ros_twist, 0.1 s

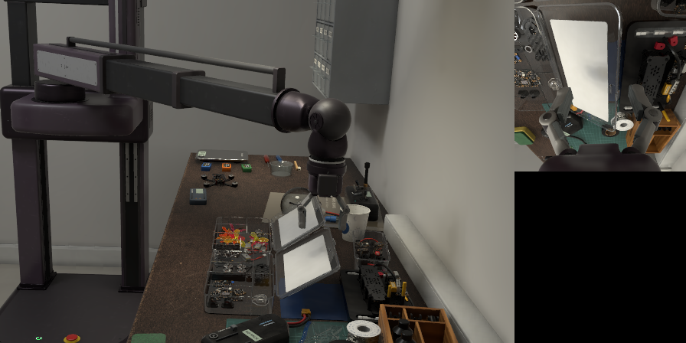R 837 681 122, 0 0 -100, 4 100 0, 59. Camera 1912 525 509, -97 3 -26, 2 100 4

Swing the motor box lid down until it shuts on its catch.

twist: {linear: {x: -0.001, y: -0.002, z: -0.072}, angular: {x: 0.00, y: 0.00, z: 0.00}}
gripper: {position: 0.059}
